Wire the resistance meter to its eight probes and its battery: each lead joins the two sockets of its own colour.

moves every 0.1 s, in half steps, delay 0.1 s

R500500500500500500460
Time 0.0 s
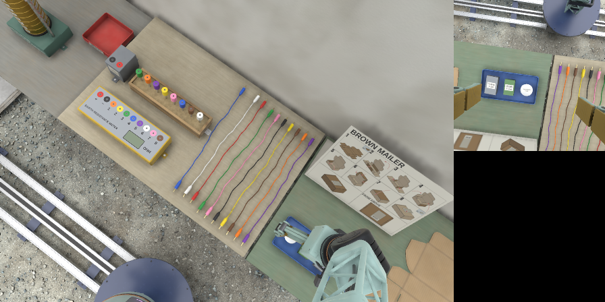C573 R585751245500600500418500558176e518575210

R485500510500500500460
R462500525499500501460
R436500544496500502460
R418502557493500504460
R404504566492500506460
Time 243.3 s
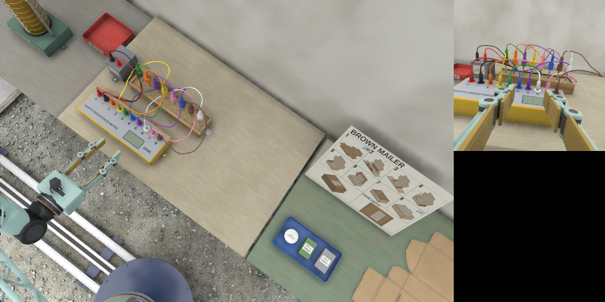C573 R422790328556525579582500442060e351657291

done
